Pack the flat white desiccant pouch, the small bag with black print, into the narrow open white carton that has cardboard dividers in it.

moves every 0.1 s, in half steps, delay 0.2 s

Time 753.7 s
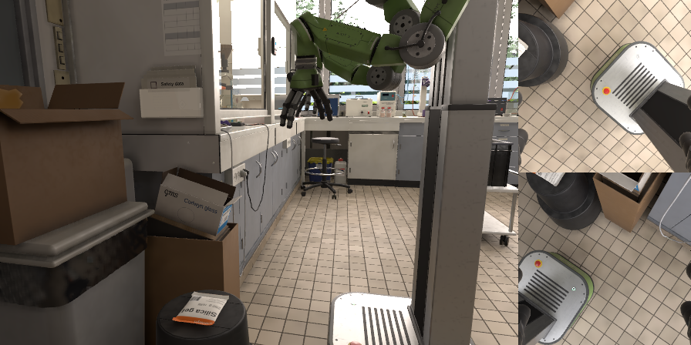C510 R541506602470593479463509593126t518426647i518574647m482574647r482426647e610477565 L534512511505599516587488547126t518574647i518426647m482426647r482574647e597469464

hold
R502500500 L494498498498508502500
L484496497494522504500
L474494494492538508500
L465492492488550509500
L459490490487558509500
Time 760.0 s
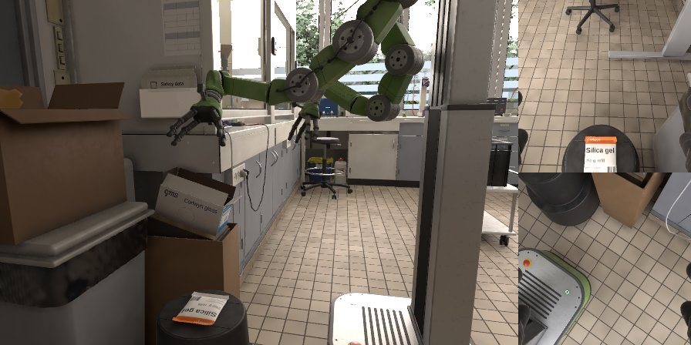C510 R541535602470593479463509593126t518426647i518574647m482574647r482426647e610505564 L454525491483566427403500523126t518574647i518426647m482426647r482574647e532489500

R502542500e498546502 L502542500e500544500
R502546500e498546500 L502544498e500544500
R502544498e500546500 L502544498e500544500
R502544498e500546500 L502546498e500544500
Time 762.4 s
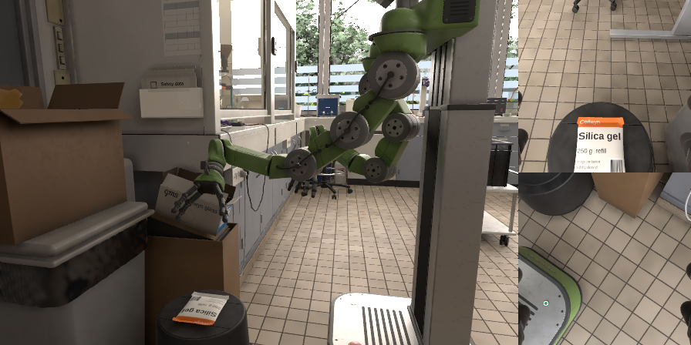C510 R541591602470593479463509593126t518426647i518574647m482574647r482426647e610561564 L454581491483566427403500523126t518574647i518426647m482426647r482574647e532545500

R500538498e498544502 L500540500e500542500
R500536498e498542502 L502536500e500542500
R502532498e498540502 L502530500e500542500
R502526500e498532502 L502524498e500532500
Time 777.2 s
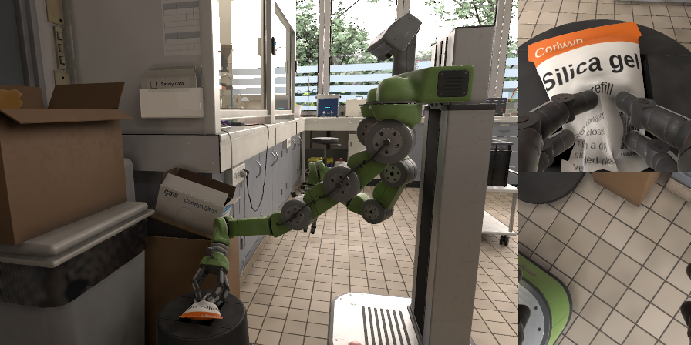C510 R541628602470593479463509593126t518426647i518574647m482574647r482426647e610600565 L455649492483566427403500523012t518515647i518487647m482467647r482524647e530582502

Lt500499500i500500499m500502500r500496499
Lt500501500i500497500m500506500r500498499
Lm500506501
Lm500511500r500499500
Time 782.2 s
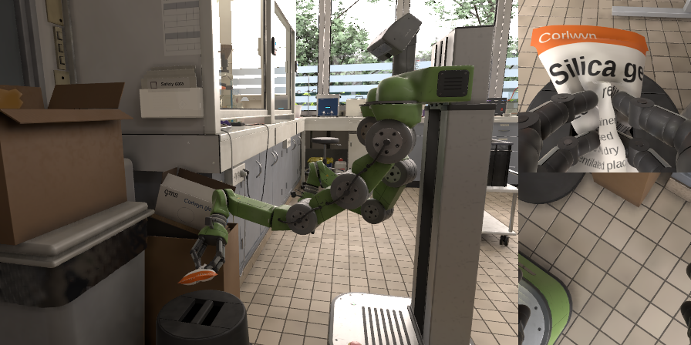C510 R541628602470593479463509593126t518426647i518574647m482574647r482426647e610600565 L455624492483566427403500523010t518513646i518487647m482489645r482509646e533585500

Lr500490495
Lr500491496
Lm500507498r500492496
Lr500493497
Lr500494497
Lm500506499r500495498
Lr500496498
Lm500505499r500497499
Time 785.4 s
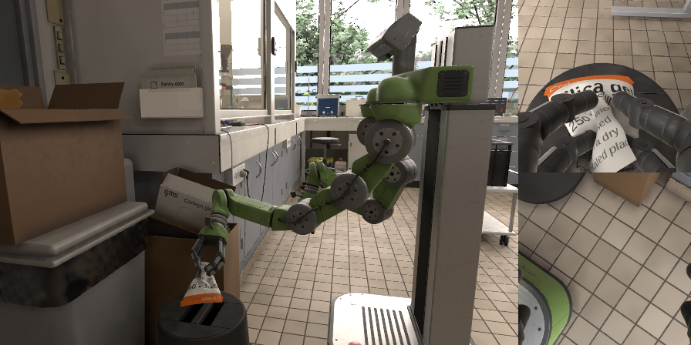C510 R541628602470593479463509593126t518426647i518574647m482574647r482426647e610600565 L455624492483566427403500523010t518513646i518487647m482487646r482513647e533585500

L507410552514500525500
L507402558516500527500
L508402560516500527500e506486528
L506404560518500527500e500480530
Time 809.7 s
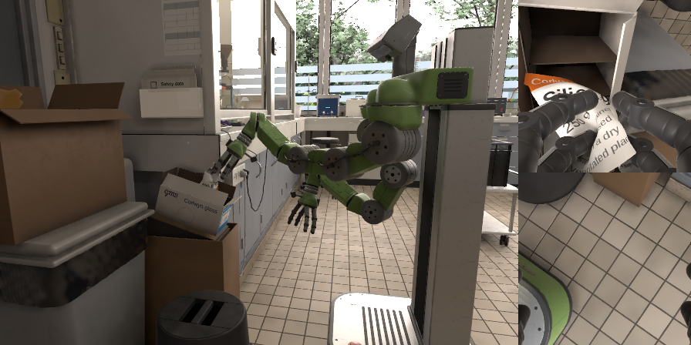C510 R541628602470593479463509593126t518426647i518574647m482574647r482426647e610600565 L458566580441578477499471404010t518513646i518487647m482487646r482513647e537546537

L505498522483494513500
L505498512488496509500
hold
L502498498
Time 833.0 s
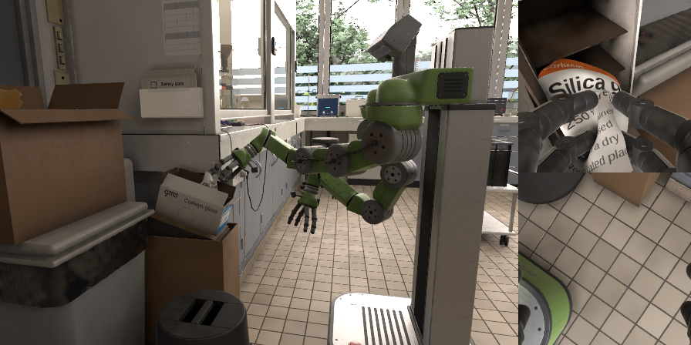C510 R541628602470593479463509593126t518426647i518574647m482574647r482426647e610600565 L457570589423557471491446417010t518513646i518487647m482487646r482513647e543548542

L510500495516478505500
L510500493518476505500
L510502493518478507500
L508502494516482505500
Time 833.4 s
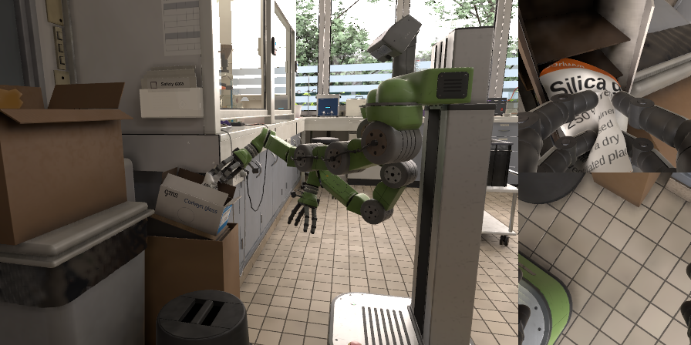C510 R541628602470593479463509593126t518426647i518574647m482574647r482426647e610600565 L458570588425558467503453412010t518513646i518487647m482487646r482513647e543544543

L506500494512486503500
hold
hold
L502498498
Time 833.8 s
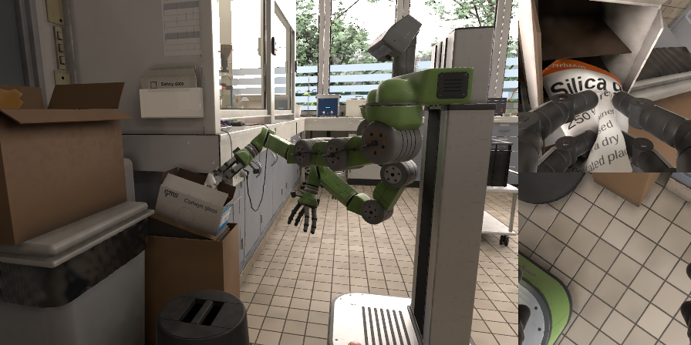C510 R541628602470593479463509593126t518426647i518574647m482574647r482426647e610600565 L459570587428559464517464408010t518513646i518487647m482487646r482513647e543541543

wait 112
L496498494504500500500
L492500492506502500500
L485502489508502498500
L483504487510504495500
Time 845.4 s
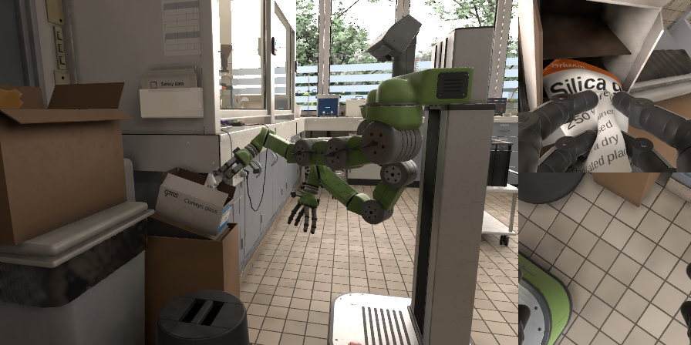C510 R541628602470593479463509593126t518426647i518574647m482574647r482426647e610600565 L459570587428559464518465408010t518513646i518487647m482487646r482513647e543541543

L483506487509512489500
L487512487507520482500
L487514489507524478500
L487516489509524477500
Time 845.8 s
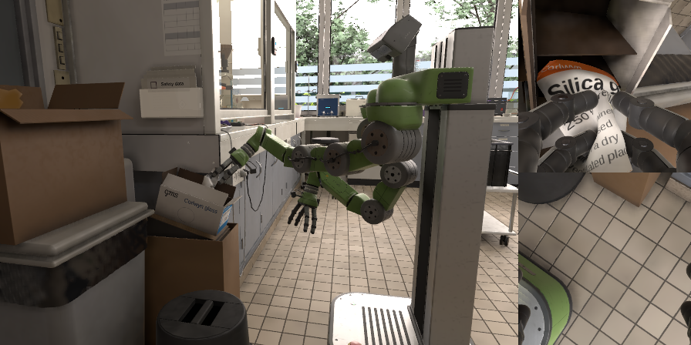C510 R541628602470593479463509593126t518426647i518574647m482574647r482426647e610600565 L456572586429564471512470405010t518513646i518487647m482487646r482513647e541547540

L486516493513518475500
L484514497516510473500
L484510499517504477500
L490508499513502483500
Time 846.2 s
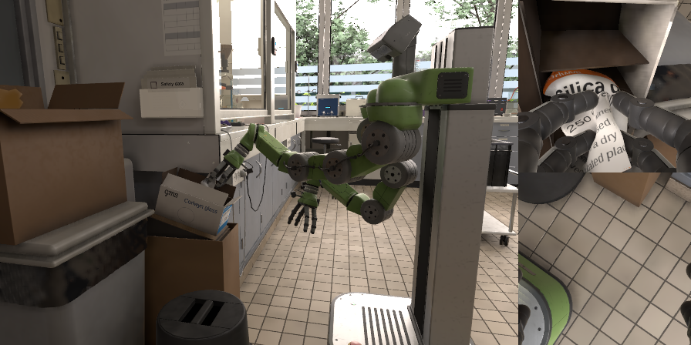C510 R541628602470593479463509593126t518426647i518574647m482574647r482426647e610600565 L453576584437577486493476403010t518513646i518487647m482487646r482513647e537552535

L496502500
L500498498504500496500
hold
hold
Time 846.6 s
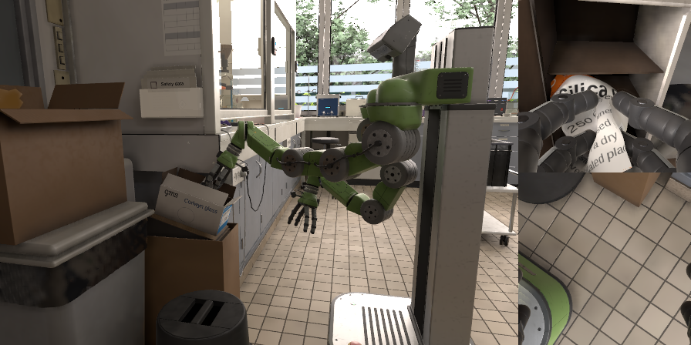C510 R541628602470593479463509593126t518426647i518574647m482574647r482426647e610600565 L451578585447585494488486402010t518513646i518487647m482487646r482513647e532548533

hold
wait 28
L504494500502508500500t500502500i500498500m500498500r500502500
L508488502504514498500t500508500i500492500m500492500r500507500
L512484501506520498500t500511500i500489500m500489500r500510500
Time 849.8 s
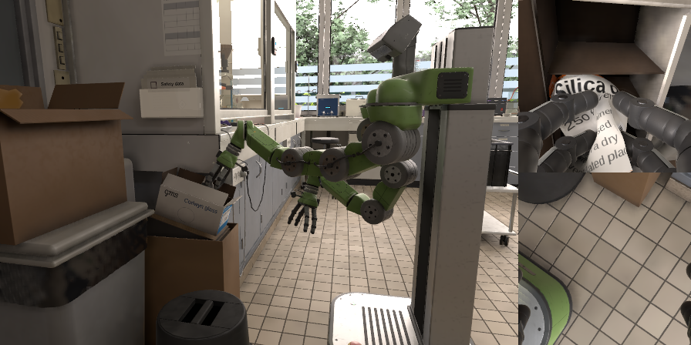C510 R541628602470593479463509593126t518426647i518574647m482574647r482426647e610600565 L451578585448585495488486402010t518513646i518487647m482487646r482513647e532547532

L514482501506522498500r500509500
L510490499504516498500t500504500
L504494500
hold
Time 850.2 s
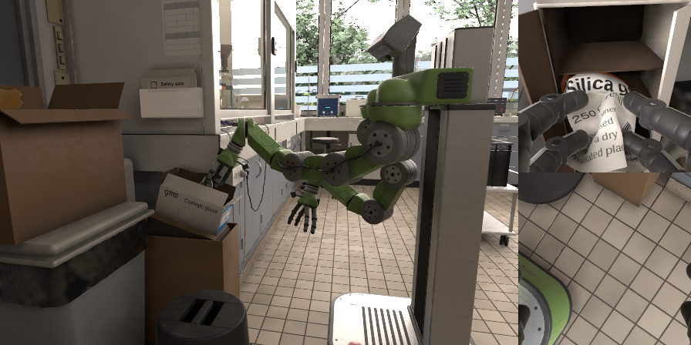C510 R541628602470593479463509593126t518426647i518574647m482574647r482426647e610600565 L453575586449586504475490404029t518523646i518478647m482478646r482522647e532552530

hold
hold
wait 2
L500498492502500500500t500503500i500497500m500497500r500503500
L499496486504502500500t500509500i500492500m500491500r500509500
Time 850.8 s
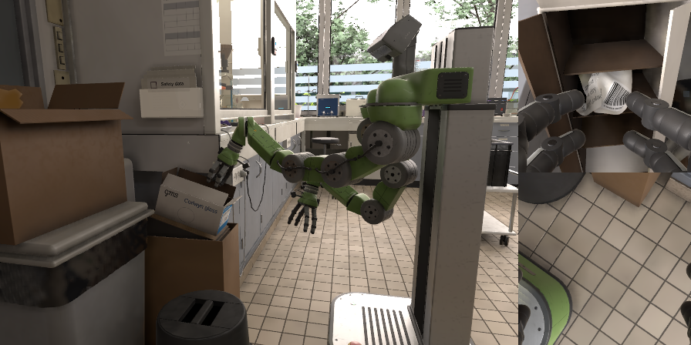C510 R541628602470593479463509593126t518426647i518574647m482574647r482426647e610600565 L453575586450586506473491404032t518524646i518476647m482476646r482524647e532552530

L499494480506502500500t500511500i500489500m500488500r500511500
L499494480m500491500
L499496486502500498500t500504500
hold
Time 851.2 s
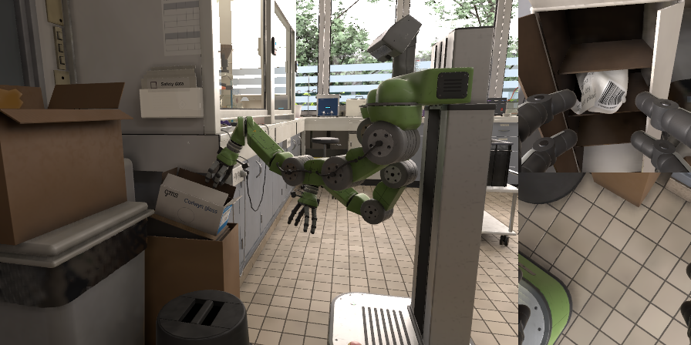C510 R541628602470593479463509593126t518426647i518574647m482574647r482426647e610600565 L453574583450586509472494404050t518533646i518468647m482467647r482533647e532554528

Lr500501500
hold
Lt500503500i500497500m500497500r500503500
Lt500508500i500492500m500492500r500508500
Lt500513500i500486500m500486500r500514500
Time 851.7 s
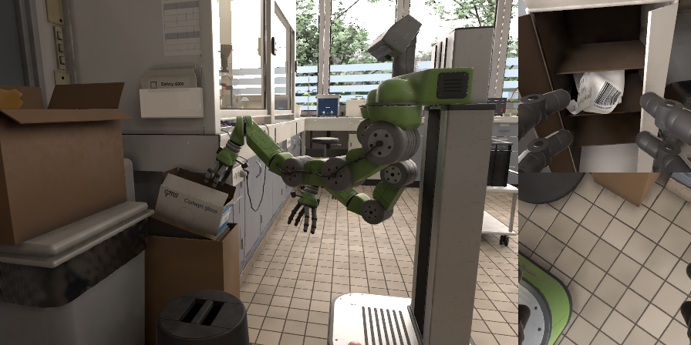C510 R541628602470593479463509593126t518426647i518574647m482574647r482426647e610600565 L453574583451586509472494404055t518536646i518465647m482464647r482535647e531555527

Lt500512500i500488500m500488500
Lm500492500r500508500
hold
hold
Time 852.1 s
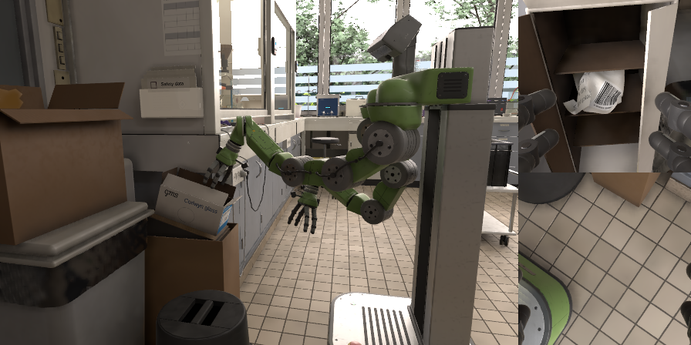C510 R541628602470593479463509593126t518426647i518574647m482574647r482426647e610600565 L453574583451586509472494404081t518549647i518452647m482452647r482548647e531555527

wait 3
L510482493
L519464489
L533450484502500502500
L547448475502500504500
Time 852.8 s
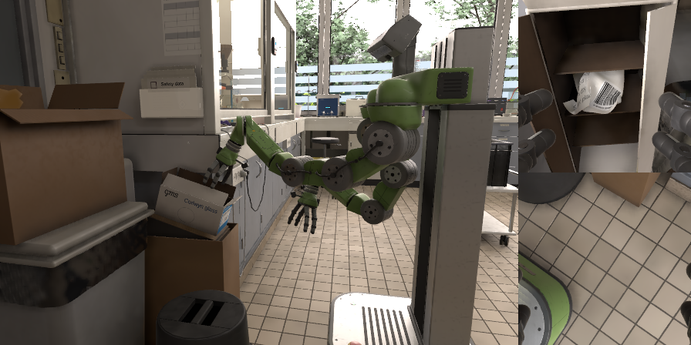C510 R541628602470593479463509593126t518426647i518574647m482574647r482426647e610600565 L453573582451586509472494404084t518550646i518450647m482450647r482550647e531554527

L566450466503500512500
L580454457503500522500
L589458453503500524500
L587462455503500522500
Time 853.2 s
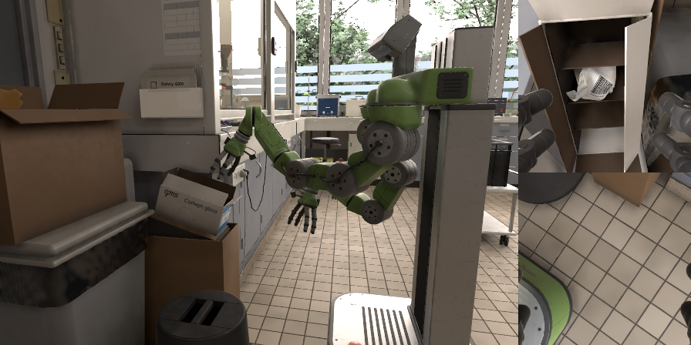C510 R541628602470593479463509593126t518426647i518574647m482574647r482426647e610600565 L462563578447584511472495404084t518551646i518450647m482450647r482550647e536558526

L572470462503498518500
L552478471503498514500
L527488484
L510496493
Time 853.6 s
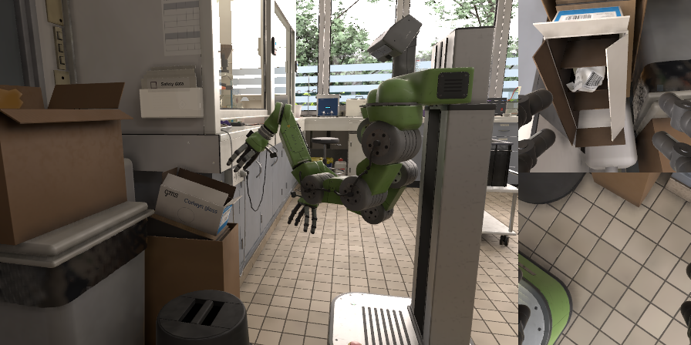C510 R541628602470593479463509593126t518426647i518574647m482574647r482426647e610600565 L479555569434574514472493404084t518551646i518450647m482450647r482550647e548569521

hold
hold
hold
hold
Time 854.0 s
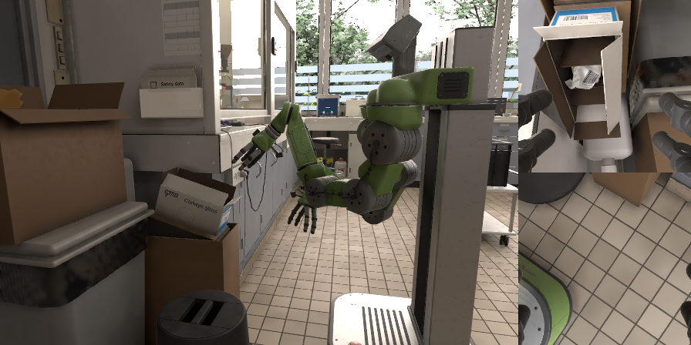C510 R541628602470593479463509593126t518426647i518574647m482574647r482426647e610600565 L482554567432572514473493404084t518551646i518450647m482450647r482550647e551571521

hold
hold
hold
hold
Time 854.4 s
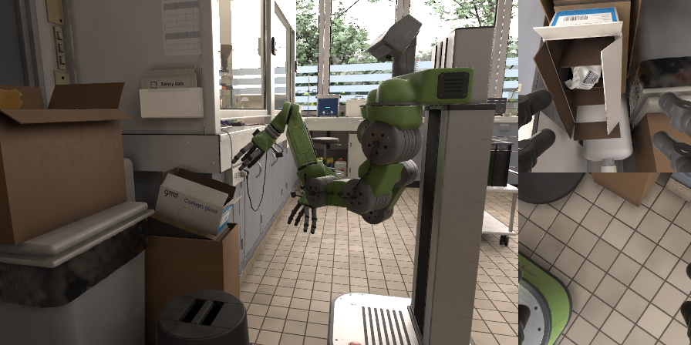C510 R541628602470593479463509593126t518426647i518574647m482574647r482426647e610600565 L482554567432572514473493404084t518551646i518450647m482450647r482550647e551571521

hold
hold
hold
hold
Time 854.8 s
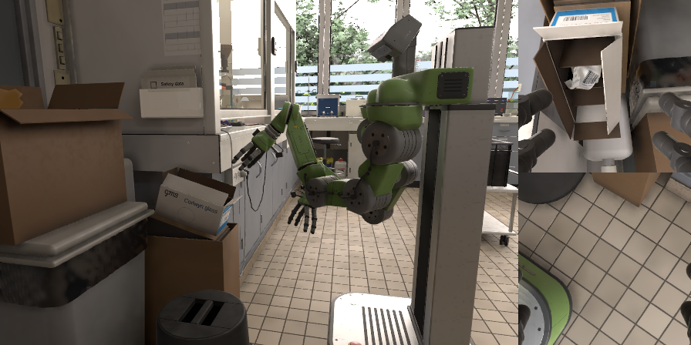C510 R541628602470593479463509593126t518426647i518574647m482574647r482426647e610600565 L482554567432572514473493404084t518551646i518450647m482450647r482550647e551571521

done
